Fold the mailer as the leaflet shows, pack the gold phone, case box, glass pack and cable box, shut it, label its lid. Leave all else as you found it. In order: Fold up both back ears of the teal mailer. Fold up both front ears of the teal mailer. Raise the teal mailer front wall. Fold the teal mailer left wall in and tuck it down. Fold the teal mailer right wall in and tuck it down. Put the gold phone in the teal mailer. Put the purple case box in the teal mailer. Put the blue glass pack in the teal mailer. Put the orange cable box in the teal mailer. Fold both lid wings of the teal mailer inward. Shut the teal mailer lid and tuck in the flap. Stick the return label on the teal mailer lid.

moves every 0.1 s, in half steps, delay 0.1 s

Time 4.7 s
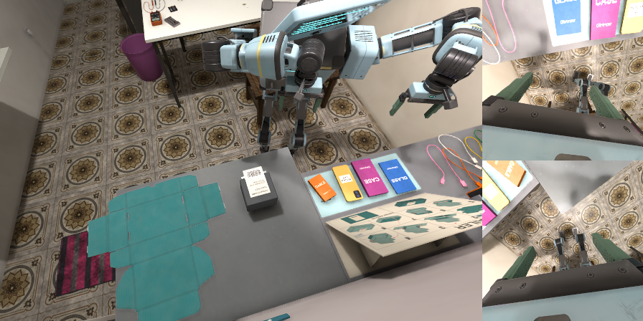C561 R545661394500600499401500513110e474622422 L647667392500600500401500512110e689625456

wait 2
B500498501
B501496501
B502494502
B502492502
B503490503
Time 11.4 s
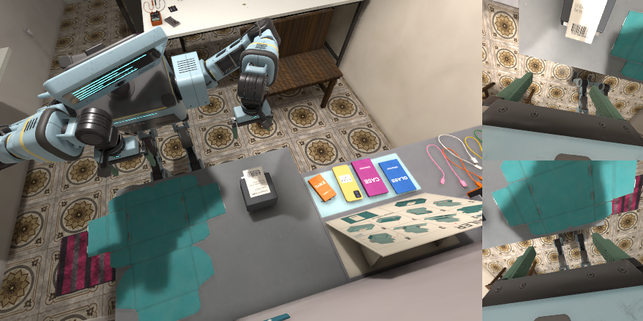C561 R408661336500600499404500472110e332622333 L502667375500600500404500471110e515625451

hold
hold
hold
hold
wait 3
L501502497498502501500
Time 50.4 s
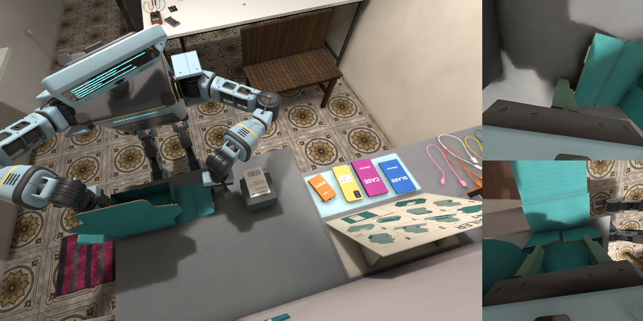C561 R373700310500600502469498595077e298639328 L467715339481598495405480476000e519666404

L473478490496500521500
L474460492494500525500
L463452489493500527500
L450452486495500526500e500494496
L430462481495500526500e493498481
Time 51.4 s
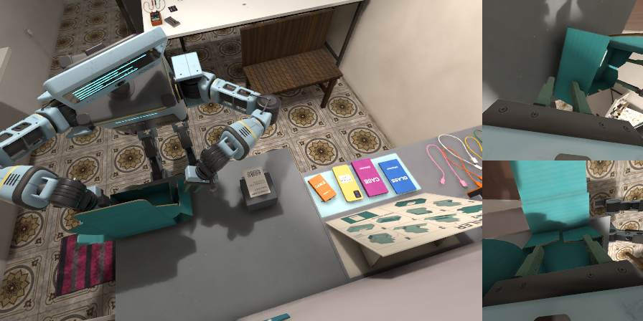C561 R373700310499600502470498595077e298639328 L443698332442580483422440480039e518668402

L448500475486490508500
L443504471487490501493
L440502466486486488500
L444502464484482472487
L463508466480480451500e451444429
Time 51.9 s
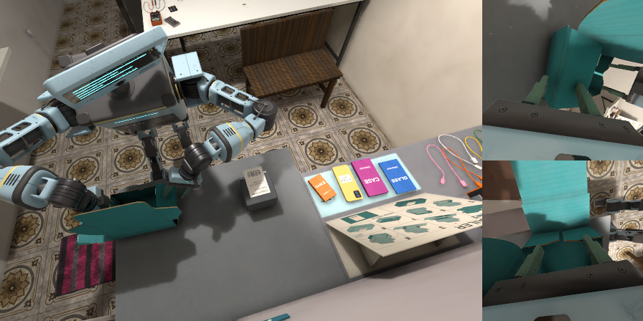C561 R373700310499600502470498595077e298639328 L428697326446577466423439481050e514669396

L490516467479480433495e440430426
L505522469476482428500
L510530473475486434491
L514534480478490448500
R499526503 L513542487485496463490
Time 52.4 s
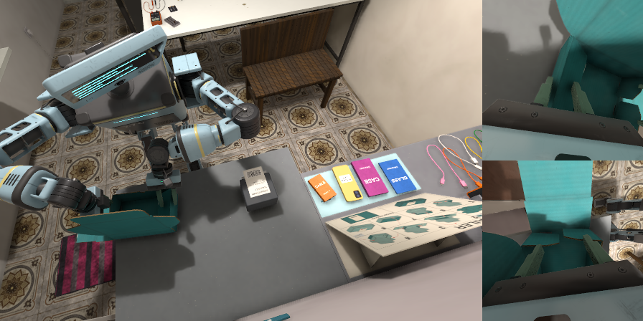C561 R373700310499600502471498596077e298639328 L426702319502583444404486476037e498654377

L518540494493498476488
L515540498499500487481
L512532500
L506530499
hold
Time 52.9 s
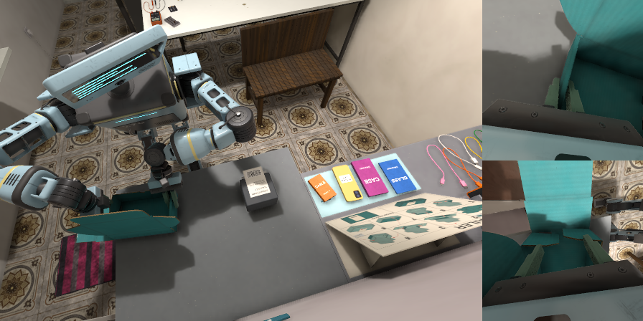C561 R373700310499600502470498596077e298639328 L429707318513578439403499477014e494654374

L504528500
hold
L504528500505494497495
hold
L502528499503494498504
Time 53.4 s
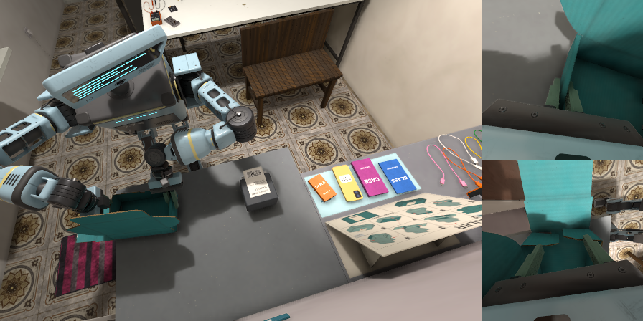C561 R373700310499600502470498596077e298639328 L429707318513578439403499477012e494654374

hold
hold
L510538471502508496500
L515550447502520496500
L519562454505512497500
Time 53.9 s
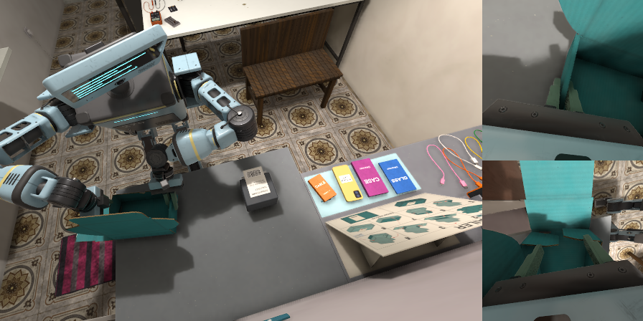C561 R373700310500600501471499596078e298639328 L429707315509578437401499485011e495655374

L518570475507498496504
L516568488
hold
hold
hold
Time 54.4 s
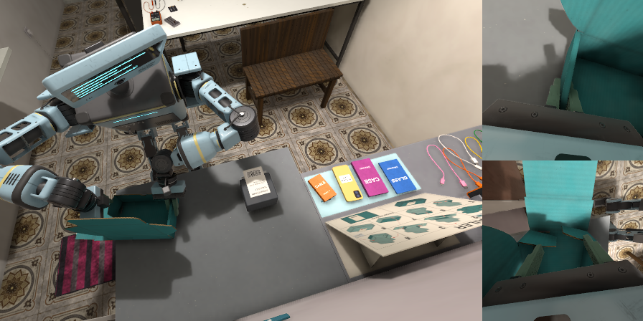C561 R373700310500600502471498596077e298639328 L430709312505577436400498490011e497657376

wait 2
L511532491
L511514491509492495500
L511510491510492485500
L512508493510492478500
L509510495510490489500
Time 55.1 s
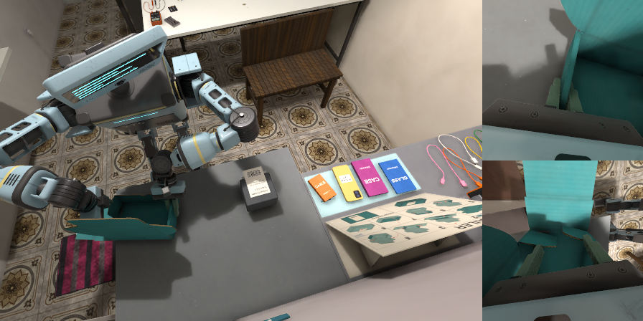C561 R373700310499600502471498596077e298639328 L430709311507577436400501491012e496656375

L507516496508490505500
L509526495507492508500
L511536496
L513544495508492498500
L514548496509492495500
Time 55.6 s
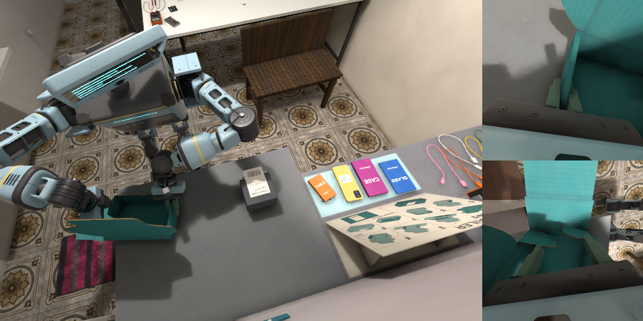C561 R373700310500600502470498595077e298639328 L430709311505577436400498491011e497657375

L516550495508492486500
L519550496510490478500e469502474
L519548496511490475500e462496471
L519544496509490476500
L517542497509490488490
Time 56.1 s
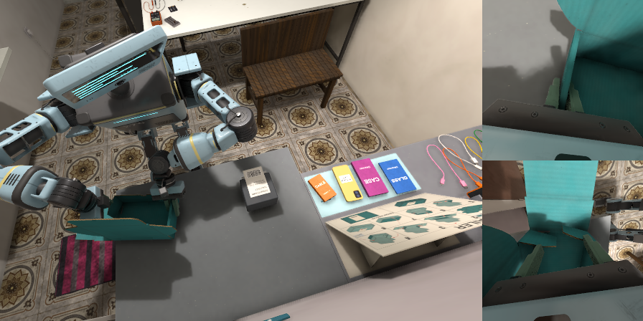C561 R373700310500600502470498595077e298640328 L430710311511576436401506491013e494655374

L514540496508490498493
L511538496508490505493
L511536496507488508500
L511536496507488503497
hold
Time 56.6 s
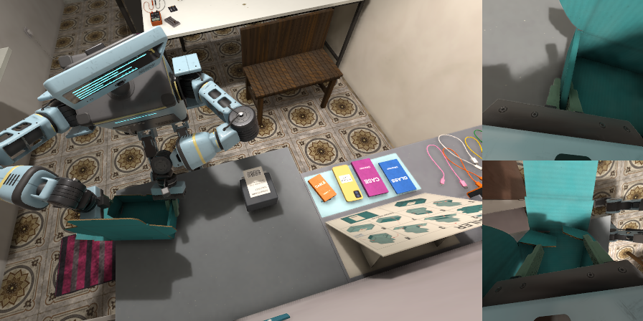C561 R373700310500600502470498595078e298640328 L430710311504577437400498491010e497656376

L514536496506490494497
hold
hold
L513536495505492497500
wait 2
L507520496506502494510
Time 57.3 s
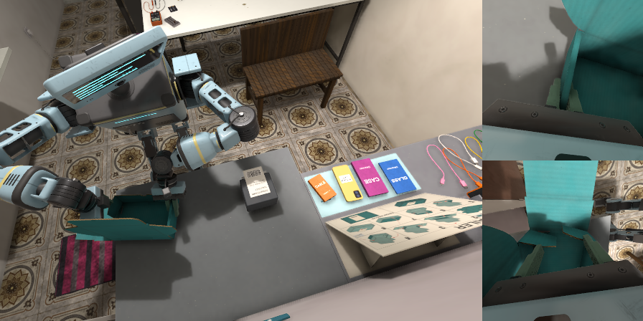C561 R373700310500600502470498595078e298640328 L430710311505577437400498490011e497656375

L501510495506512494504
L501508490510508497500
L501504490512502500500
L501508490512500500500
L502510487512500500500
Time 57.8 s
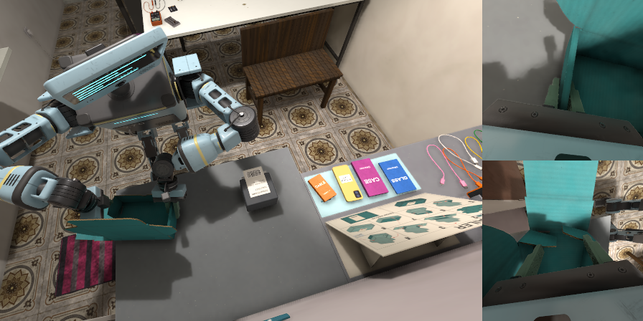C561 R373700310499600502470498595077e298640328 L430711310502581442400500497015e497656376

hold
hold
L501506497
L501506497502498499494
hold
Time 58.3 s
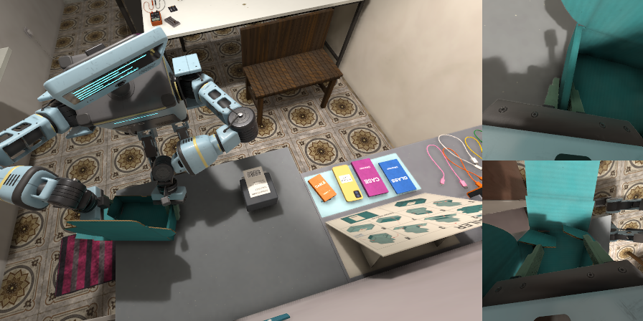C561 R373700310500600502471498596077e298640328 L430712309502584445400500497015e496656375

hold
hold
L502504496500500500497
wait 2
R498524501504514502500 L501514495499502498500
R498524501504528502500 L503526493497504499500
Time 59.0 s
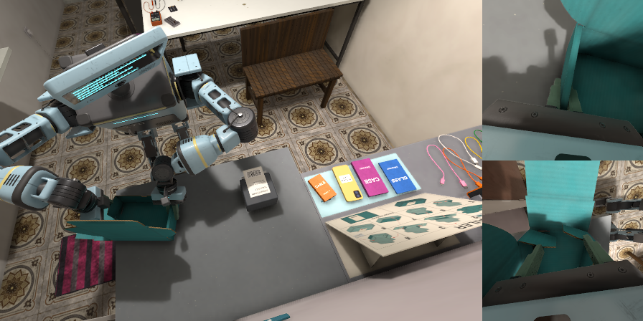C561 R373700310500600502472498596077e298640328 L430712309501584446400500498009e495656375

R500522500503536501500 L505538492
R502522499503536501500 L506552490
R502520499503524501500 L506554490497500499500
hold
hold
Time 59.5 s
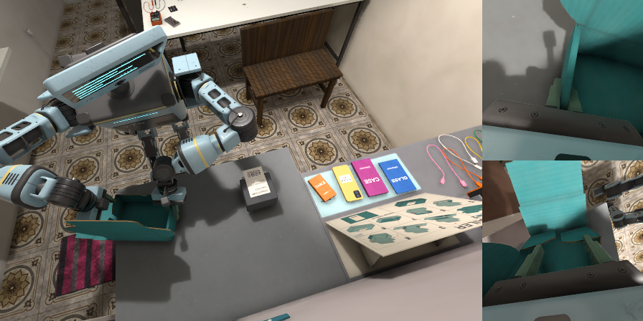C561 R373699310500600502497498600077e298639328 L430712308500583444400500499010e496657375

R502520496
hold
hold
R505520492498500501500 L508540493
R506514490496500500460 L507528496
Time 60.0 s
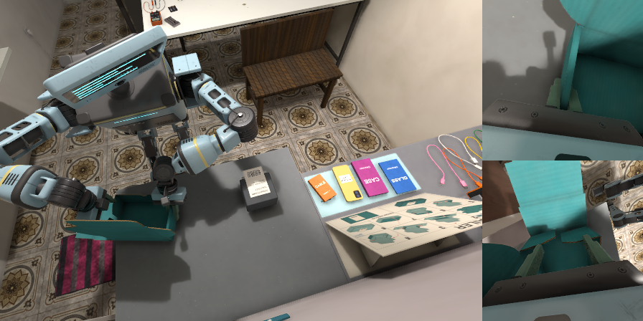C561 R373700310500600502497498600076e298639328 L430712308501583444400500499009e496657375

R496480498500500500460e493480509 L507526496
R481444507503492498460
R454442509499462491460
R431472506495432487460
R420492499491418485472
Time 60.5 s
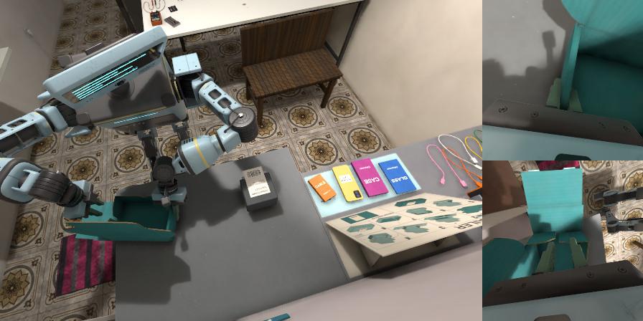C561 R366690311504600501477500597021e292636331 L430712308500583444400500499009e496656375

R419502497490414487500e409534542
R419510492489412490500
R420516487489412493500
R420522482487414494500
R423528483487416494500
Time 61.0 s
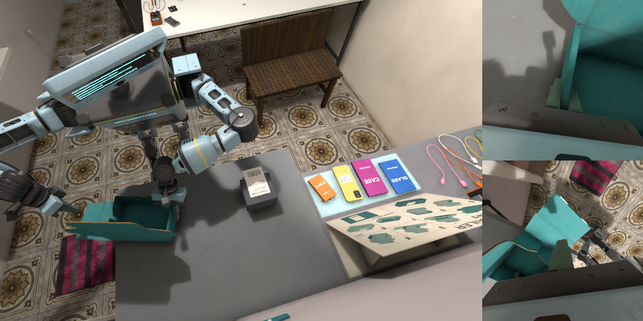C561 R343692310514599499415513550000e268647342 L430712308500583444400500499009e496656375

R435542485489426493500e455536541
R451562487490442492500e461530540
R473584490494466490500
R494598494498488489500
R508590498501498490500
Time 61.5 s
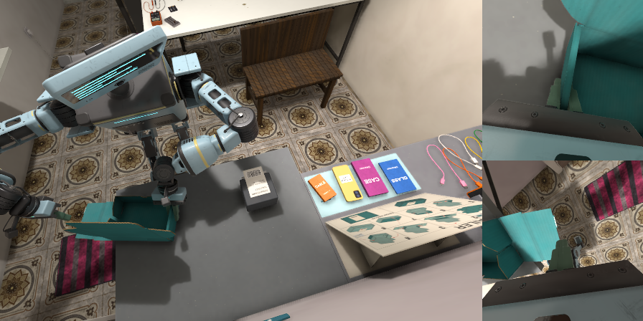C561 R330708307523597500403523500000e256657353 L430712308500583444400500499009e496656375

R515572498500500493500
R510540497500502496500
R505514497
hold
hold
hold
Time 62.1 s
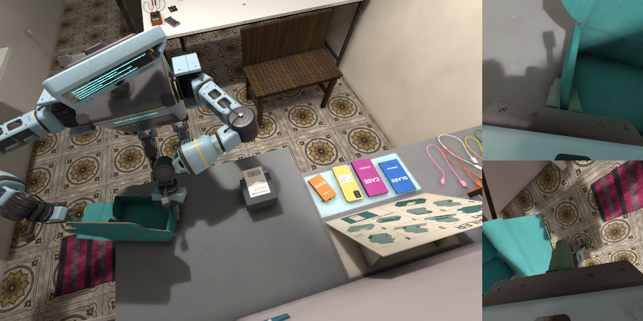C561 R332721307527596500404527501000e255662354 L430712308500583444400500499009e496656375

hold
hold
R502500496
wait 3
R507498496499500498500
R511494496500500496500
R508482498
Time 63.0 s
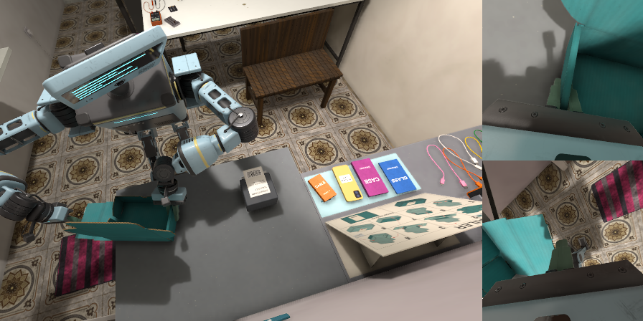C561 R333720307528596499404528501000e255662353 L430712308500583444400500499009e496656375

R505470497501500495500
R511460498501500490500
R520454498499500487500
R536450497500500481500
R556452497502500476500e508488493
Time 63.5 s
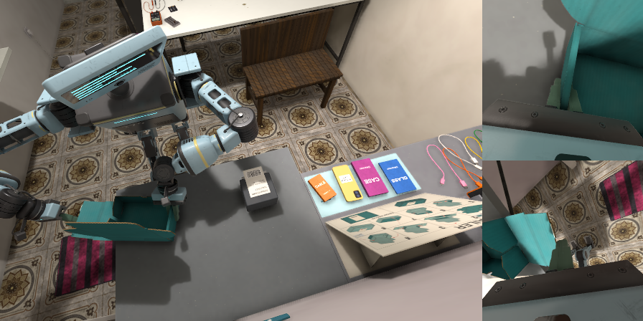C561 R335710307537593499407537501000e254661355 L430712308501583444400500499009e496656375

R578462498501500474500e515488482
R584474497499500475540e521490476
R570478496497502476540e515498482
R552476497497504476540
R545484497494506478540
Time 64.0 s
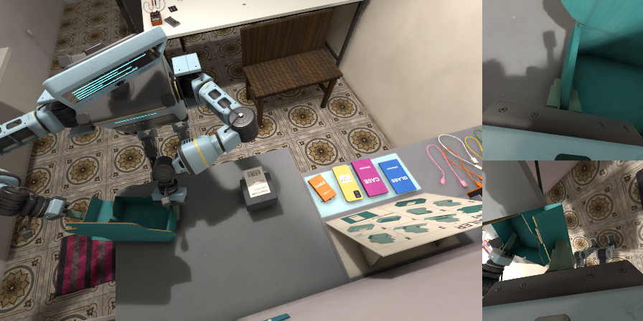C561 R353700307557582498418557501000e258658351 L430712308501583444400500499009e496656375

R548492495490508480540
R558500491488510488540
R564504490487512498540
R567504488483514510538
R567508488479516524519
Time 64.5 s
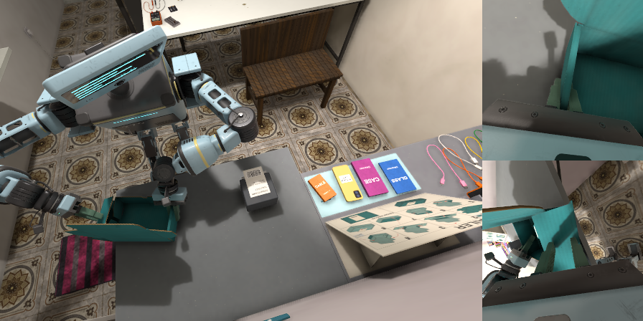C561 R367697305564576484424564501038e261658347 L431712308501583444400501498009e496656375

R551520488473518541500e588448436 L497524499
R531534486466520557495e602438437
R515546482462516562500e614450442
R508552479462512557490e612468450
R499562479469508542500e591488465
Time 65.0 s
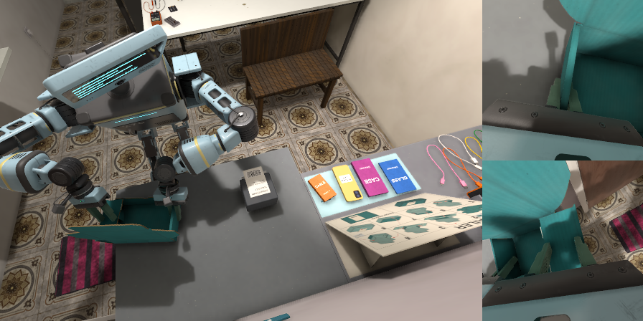C561 R374697303519585450402522500044e284643332 L432712308503583444400501496010e496656375

R492578482481506530481
R501506490502500499500 L500506493500500500500
R498508489512498493500
R495510487506500499515
R497510502502502503500
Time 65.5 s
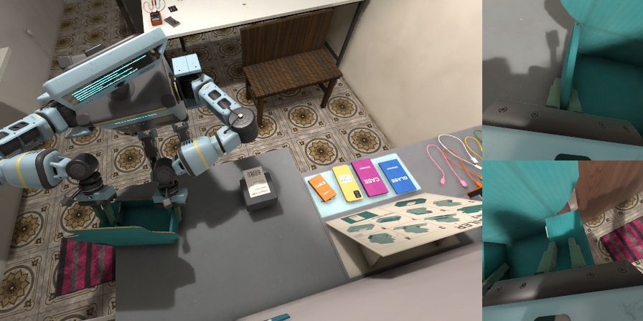C561 R375696302511579440401513499024e293638330 L432712307504583445400501494009e496656375

L501506502
R496510498
hold
hold
hold
